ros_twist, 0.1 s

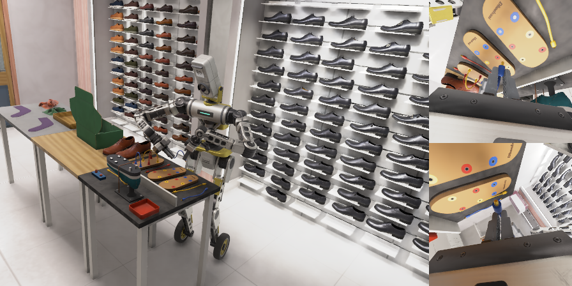R 369 -70 148, -12 78 -61, -94 12 33, 5. L 376 27 171, 1 -45 -89, 98 18 -8, 11. Base. Camera 1879 913 944, -85 -39 -36, -45 89 10

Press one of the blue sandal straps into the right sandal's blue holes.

right_twist: {linear: {x: -0.027, y: 0.011, z: -0.074}, angular: {x: 0.04, y: -0.44, z: 0.58}}
right_gripper: {position: 0.000}
left_twist: {linear: {x: -0.103, y: -0.023, z: -0.001}, angular: {x: 0.14, y: -0.06, z: 0.28}}
left_gripper: {position: 0.000}
cmd_vel: {linear: {x: 0.000, y: 0.000}, angular: {z: 0.00}}
